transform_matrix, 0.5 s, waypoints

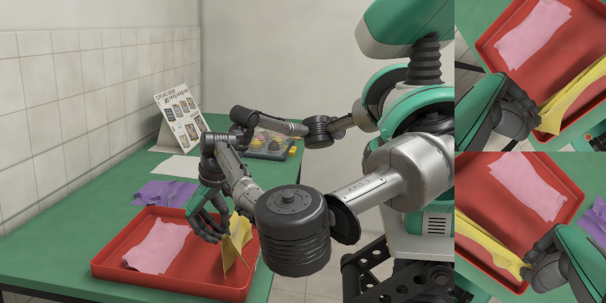R 429 -93 130, -45 2 -89, 89 12 -45, 0, tips 16 31 123, 21 44 123, 4 43 123, -12 47 122, -28 88 110. L 427 107 129, -45 -1 -89, -88 12 45, 0, tips 17 -31 123, 21 -45 124, 5 -43 123, -12 -47 122, -28 -49 110. Base. Camera 216 901 585, 23 -93 -30, -97 -25 2
right matrix: -0.100 0.887 -0.451 0.429 0.993 0.120 0.016 -0.093 0.069 -0.446 -0.893 0.130; gripper: 0.000; thumb: 0.016 0.031 0.123; index: 0.021 0.044 0.123; middle: 0.004 0.043 0.123; ring: -0.012 0.047 0.122; little: -0.028 0.088 0.110
left matrix: -0.103 -0.885 -0.454 0.427 -0.993 0.121 -0.011 0.107 0.064 0.450 -0.891 0.129; gripper: 0.000; thumb: 0.017 -0.031 0.123; index: 0.021 -0.045 0.124; middle: 0.005 -0.043 0.123; ring: -0.012 -0.047 0.122; little: -0.028 -0.049 0.110
base: 0.000 0.000 0.000

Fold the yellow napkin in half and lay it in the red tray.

right matrix: -0.094 0.848 -0.522 0.442 0.992 0.122 0.019 -0.093 0.079 -0.516 -0.853 0.112; thumb: 0.020 0.062 0.109; index: 0.018 0.027 0.114; middle: 0.005 0.036 0.119; ring: -0.013 0.047 0.122; little: -0.027 0.088 0.110
left matrix: -0.098 -0.850 -0.518 0.441 -0.993 0.121 -0.012 0.108 0.073 0.513 -0.855 0.112; thumb: 0.019 -0.067 0.106; index: 0.018 -0.027 0.114; middle: 0.005 -0.036 0.119
